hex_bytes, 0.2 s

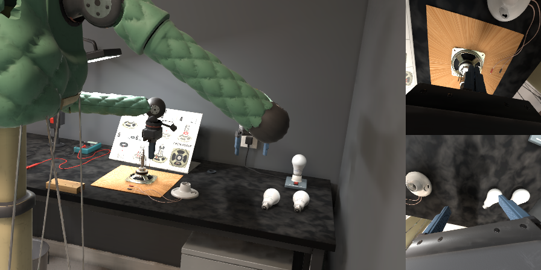R 234 460 1688, 0 100 0, 97 0 25, 110. L -175 536 1780, -2 100 0, -25 0 -97, 1. Base. Camera 659, 2 23 97, 100 -8 0

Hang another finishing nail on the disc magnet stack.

8067FA7FC80080080000079778982F800800800FFF800800800
